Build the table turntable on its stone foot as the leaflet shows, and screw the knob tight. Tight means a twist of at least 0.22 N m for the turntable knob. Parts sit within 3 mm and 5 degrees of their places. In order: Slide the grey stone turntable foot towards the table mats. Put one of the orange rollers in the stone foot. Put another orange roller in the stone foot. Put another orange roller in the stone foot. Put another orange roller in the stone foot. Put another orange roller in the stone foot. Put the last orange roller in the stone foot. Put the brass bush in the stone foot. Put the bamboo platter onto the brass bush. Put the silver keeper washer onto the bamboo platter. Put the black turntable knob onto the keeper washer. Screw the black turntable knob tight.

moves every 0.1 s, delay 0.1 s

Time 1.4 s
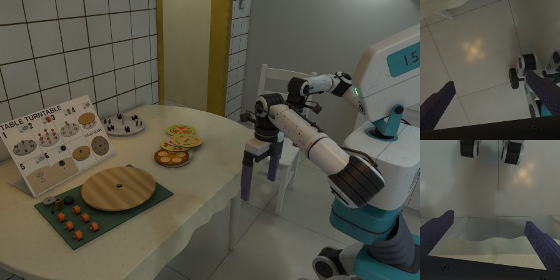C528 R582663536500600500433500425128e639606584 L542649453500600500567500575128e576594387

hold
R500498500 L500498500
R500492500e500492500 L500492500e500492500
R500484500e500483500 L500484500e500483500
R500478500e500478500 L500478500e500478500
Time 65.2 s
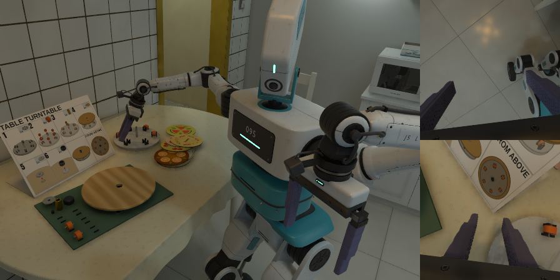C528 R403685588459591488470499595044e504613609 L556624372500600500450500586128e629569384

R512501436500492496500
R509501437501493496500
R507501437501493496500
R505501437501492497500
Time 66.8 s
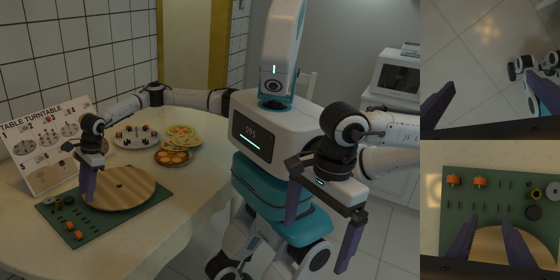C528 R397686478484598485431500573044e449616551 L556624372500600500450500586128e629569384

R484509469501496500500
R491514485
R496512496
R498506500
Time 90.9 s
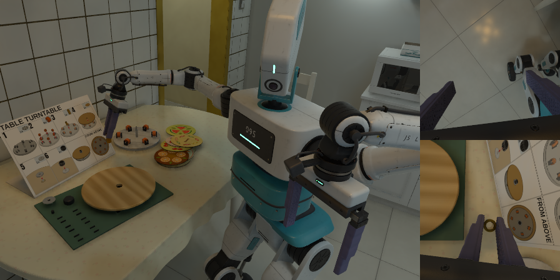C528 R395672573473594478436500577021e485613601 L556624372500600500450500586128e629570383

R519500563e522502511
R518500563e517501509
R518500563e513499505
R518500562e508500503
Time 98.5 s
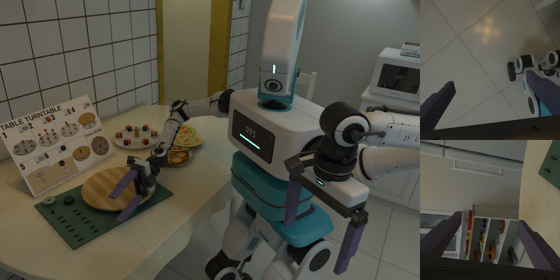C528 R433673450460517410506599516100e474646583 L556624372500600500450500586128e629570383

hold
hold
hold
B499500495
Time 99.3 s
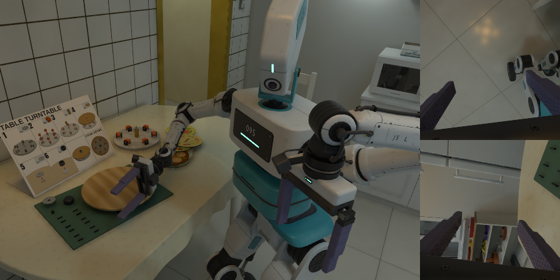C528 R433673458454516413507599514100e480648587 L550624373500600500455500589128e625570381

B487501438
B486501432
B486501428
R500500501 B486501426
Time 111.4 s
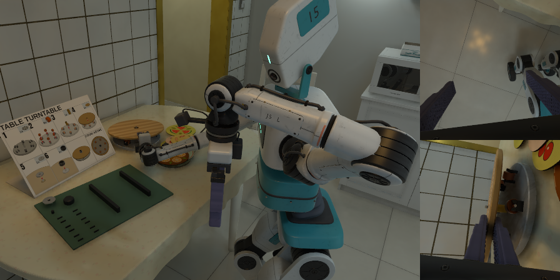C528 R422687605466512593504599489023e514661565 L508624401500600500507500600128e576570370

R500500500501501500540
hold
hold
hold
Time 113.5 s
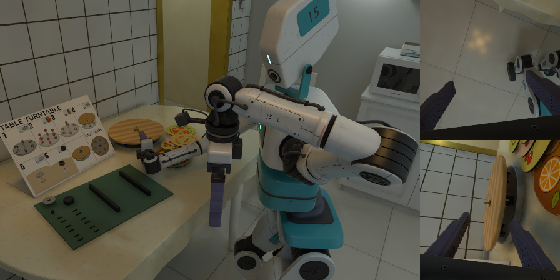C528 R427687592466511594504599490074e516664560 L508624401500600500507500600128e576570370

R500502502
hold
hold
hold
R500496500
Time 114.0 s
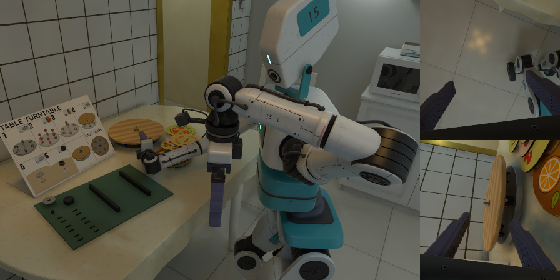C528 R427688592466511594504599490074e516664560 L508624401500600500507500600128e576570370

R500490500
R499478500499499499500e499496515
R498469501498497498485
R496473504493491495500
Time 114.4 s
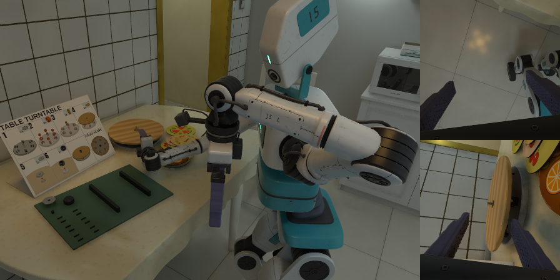C528 R426683592466512593505599489074e515663564 L508624401500600500507500600128e576570370

R494483506487483490500
R493494508484476483500
R492503507484471478500
R492506507487469474500
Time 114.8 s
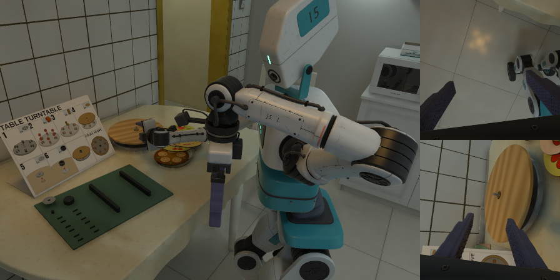C528 R424675594449534579525594476059e521663581 L508624401500600500507500600128e576570370

R494506506490468472500
R496505506494468471500
R498505507498468470500
R499505509503469470500
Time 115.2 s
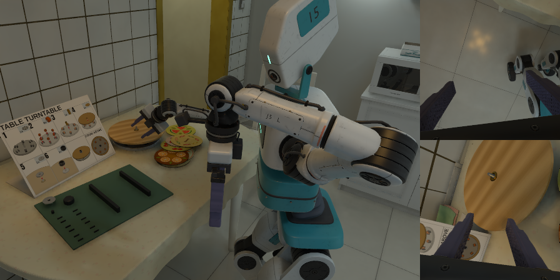C528 R422678598441568544570570486059e526656598 L508624401500600500507500600128e576570370

R500504511507469471500
R500503513512469472500
R499502513516469475500
R499501513517472480500
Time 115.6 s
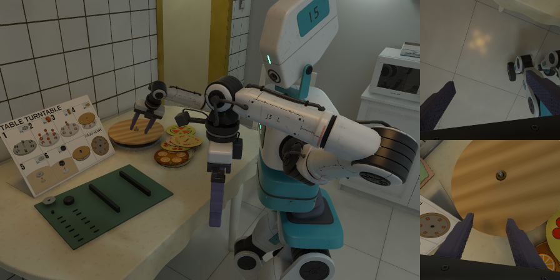C528 R421679603460587529590531530059e518642599 L508624401500600500507500600128e576570370

R499500512515477486500
R500500508510486492500
R500502503505494497500
R499504501
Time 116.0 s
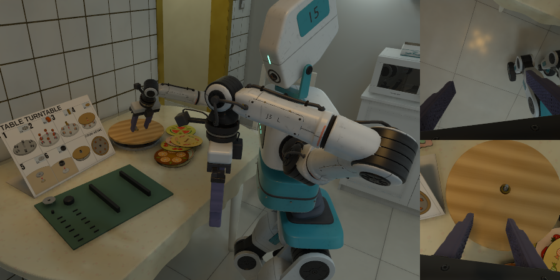C528 R421679607470588536578502562059e513636597 L508624401500600500507500600128e576570370

R500506500
R500504500
hold
hold
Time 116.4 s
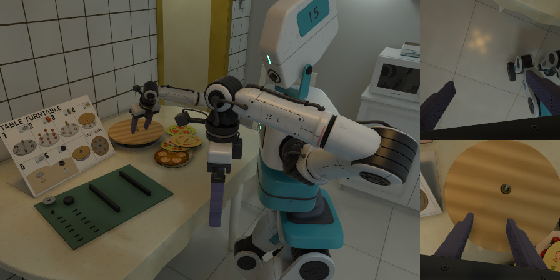C528 R421681608470588537577500563059e514636596 L508624401500600500507500600128e576570370

R500500500
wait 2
B501500503
B503500513
B505500526
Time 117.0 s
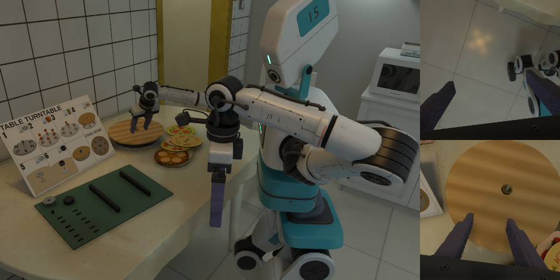C528 R420681607470588536577500564059e513637596 L509624401500600500506500600128e576570370

R499500498 L500500499 B507500539
R499500498 B510501550
R499500498501500500500 L501500499 B512501560
B513501567
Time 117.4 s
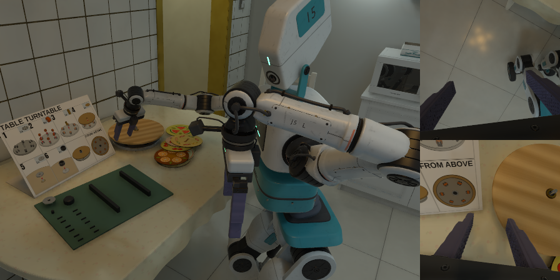C528 R402681584465588532568500573059e499637588 L518624392500600500493500600128e586570370

B514501572
R500499500 B515501574
B515501573
B514501570
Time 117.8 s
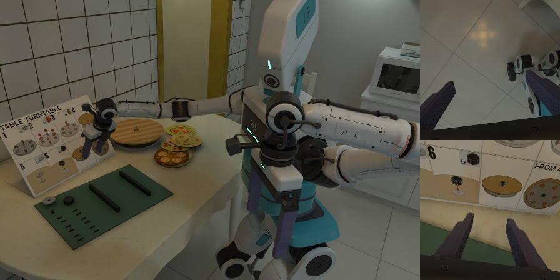C528 R380681541459588524550500586059e474636567 L535624380500600500471500596128e607570373

B512501565
B511500557
R500500501 B509500546
B507500535
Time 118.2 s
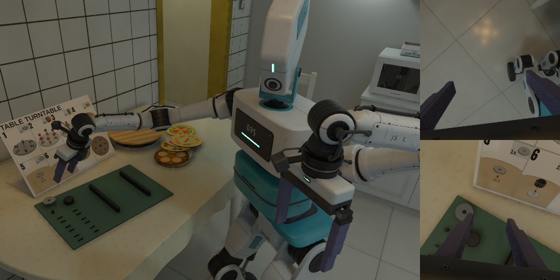C528 R369681502455588516533500594059e456636543 L552624373500600500454500589128e624570381

R500500502 B504500522
L499500500 B502500509
R500500502
hold
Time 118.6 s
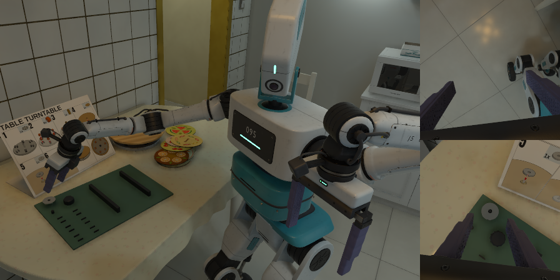C528 R367681491454588514528500596059e450636534 L557624371500600500449500586128e630570384

R500500500
hold
hold
R499503500
R497506500
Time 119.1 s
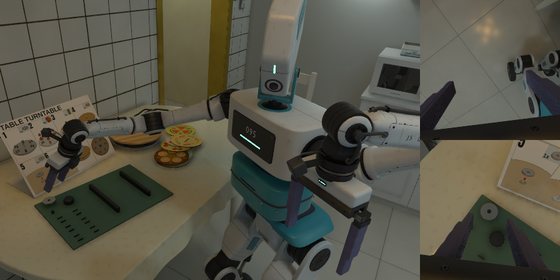C528 R367681491454588513528500596059e450637535 L557624371500600500449500586128e630570384

R492515501
R488523503
R485529504
R485530504
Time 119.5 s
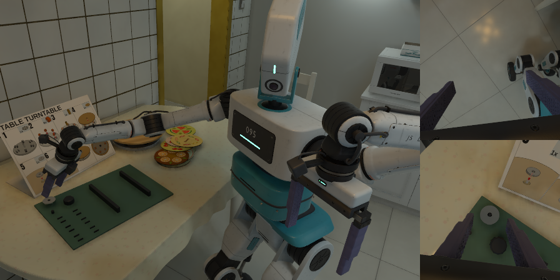C528 R363689492454588514528500596059e451638533 L557624371500600500449500586128e630570384

R486527504
R488522504
R492514502
R497506500
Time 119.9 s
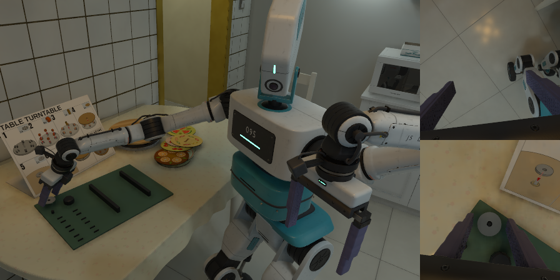C528 R358700494455588514528500596059e451639526 L557624371500600500449500586128e630570384

R499501500
hold
R500500500500500500475
R500500500
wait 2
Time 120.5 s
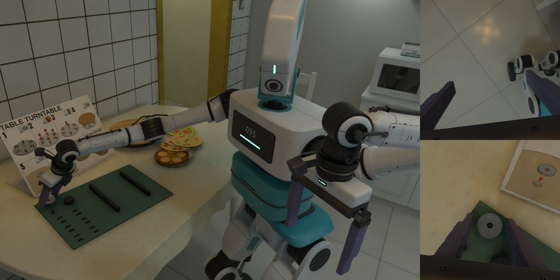C528 R357701494454588513528500596059e451639525 L557624371500600500449500586128e630570384

hold
hold
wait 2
R500496500
R500490500
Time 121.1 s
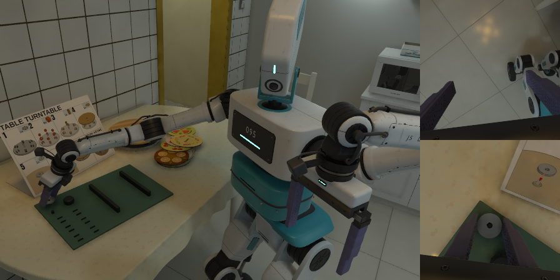C528 R357701494454588513528500596043e451639525 L557624371500600500449500586128e630570384

R502476503
R506464509500501500500
R514458523500504500500
R524458538500507500500
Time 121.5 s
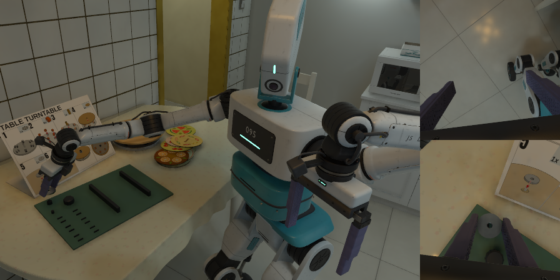C528 R359689497454588514529500596043e450637530 L557624371500600500449500586128e630570384

R530468550500508499500
R533481557500509498500
R533492560500510498500
R532498560501510499500
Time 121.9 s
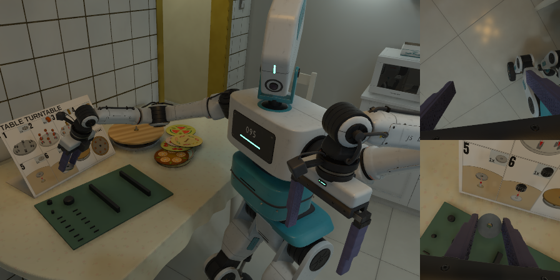C528 R372677519455588519540501592043e453637554 L557624371500600500449500586128e630570384

R530501561501510499500
R529501561500510499500
R527501562500510499500
R526501563500510499500
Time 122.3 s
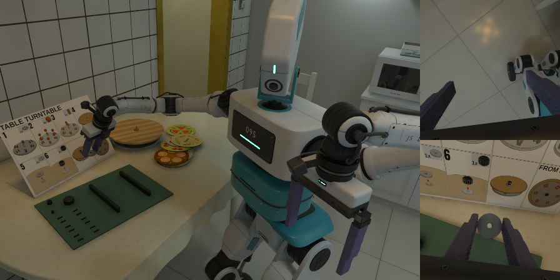C528 R385676545458587525553500585043e463635577 L557624371500600500449500586128e630570384

R524500563500510499500
R522499562500510499500
R520500562500510499500
R519500563500509499500e532447521
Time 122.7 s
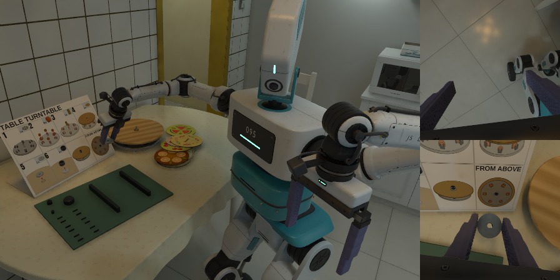C528 R395677573463588531565500576043e478620596 L557624371500600500449500586128e630570384

R518499564500509500500e529452513
R516499565500510500500
R515500565500510499500
R513500565500509500500
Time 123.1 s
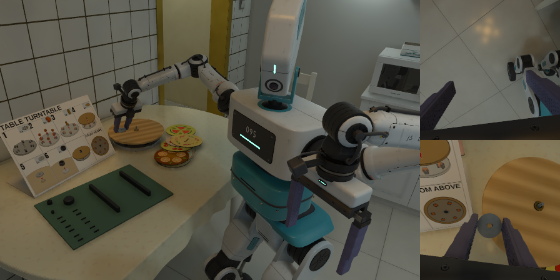C528 R402677601469588536575500566043e490599602 L557624371500600500449500586128e630570384

R511499565500509500500
R509499563500509500500
R507503552501508500500
R505506539501506500500
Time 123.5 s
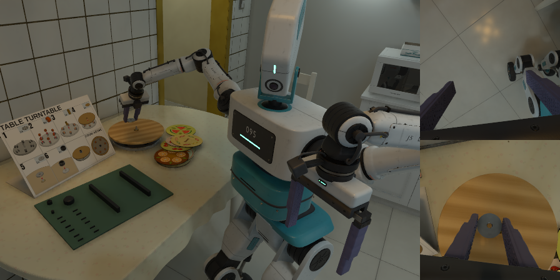C528 R407677629474588539584500555043e496593603 L557624371500600500449500586128e630570384

R502510522
R501512508
R500509501
hold
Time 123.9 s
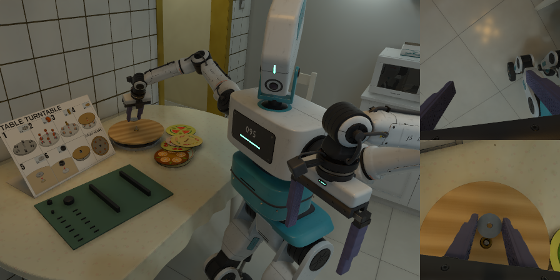C528 R408681637475588541586500552043e495595603 L557624371500600500449500586128e630570384

hold
hold
R503500495
R506500491
R509501486
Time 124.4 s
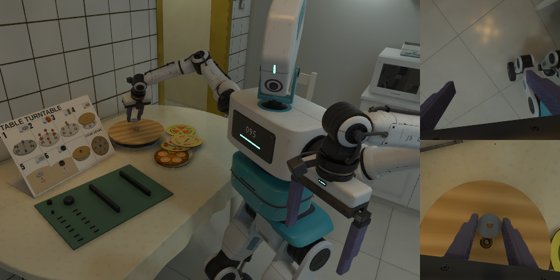C528 R408682636475588541586500552043e495594603 L557624371500600500449500586128e630570384

R510504483
R507507489
R503510495
R500512498499500499500
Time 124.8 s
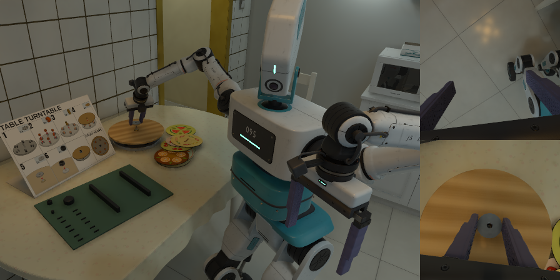C528 R412683631475588541586500552043e497592603 L557624371500600500449500586128e630570384

R500513499
R500511500
R500509500
R500506500
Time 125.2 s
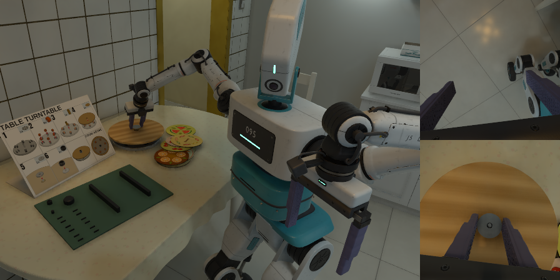C528 R412688630476588541586500552043e495594603 L557624371500600500449500586128e630570384

R500503500500500500517
hold
hold
hold
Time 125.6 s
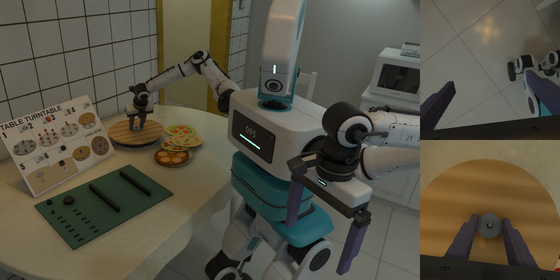C528 R412690630476588541586500552043e494595603 L557624371500600500449500586128e630570384

hold
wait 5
R501500501
hold
hold
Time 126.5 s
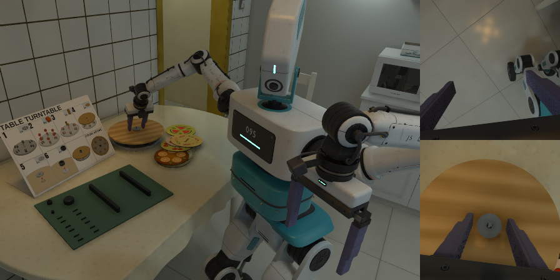C528 R412690630476588541586500552060e494594603 L557624371500600500449500586128e630570384

hold
R500495500
R500489500
R500485499
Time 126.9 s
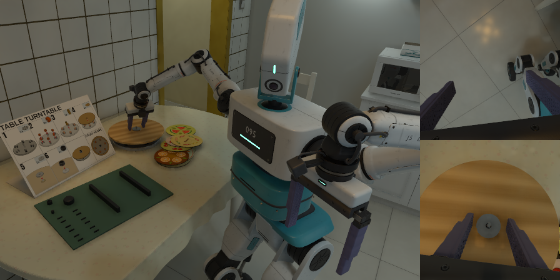C528 R412688631476588541586500552060e495594603 L557624371500600500449500586128e630570384

R499486498500500500491
R497491491500499500500
R495497479499497500500
R490501461499494499500
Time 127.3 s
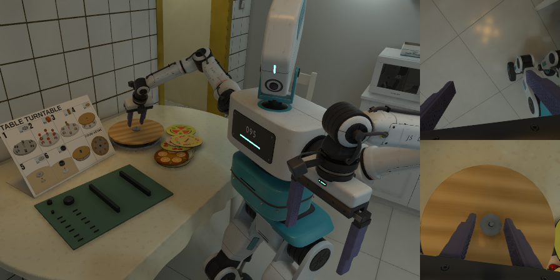C528 R411684627475588540585500553051e496592603 L557624371500600500449500586128e630570384

R486501446499491499500
R484501438499490499500
R484500436498490499500
R484501435498489499500
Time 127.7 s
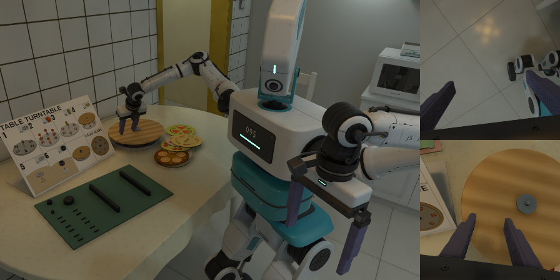C528 R405684603472589535577499564051e492596603 L557624371500600500449500586128e630570384

R484501435498489499500
R483501435498489498500
R483500435499489498500
R484501436499490499500
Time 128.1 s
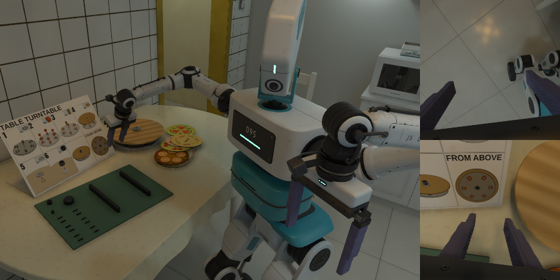C528 R398684575469591528565499576051e483611599 L557624371500600500449500586128e630570384

R484500435499490499500e470542469
R484500435499489499500
R483500435499489499500
R484501435499490499500
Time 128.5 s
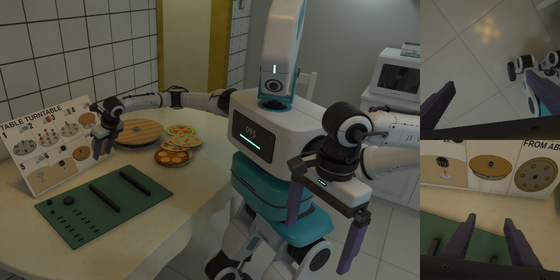C528 R391684546467592521552499585051e469630586 L557624371500600500449500586128e630570384

R484501435499490499500
R484501435499489498500
R485500435499489498500
R486500438499490499500
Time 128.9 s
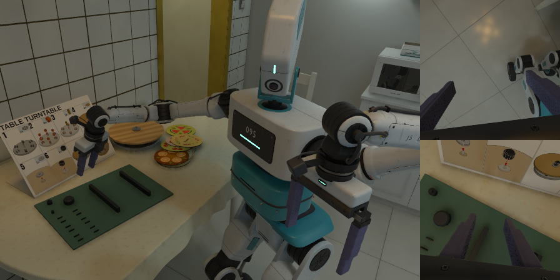C528 R384684517467593515538499592051e457638564 L557624371500600500449500586128e630570384

R487502444499491500500
R490508460499493500500
R494515477499496500500
R497516491
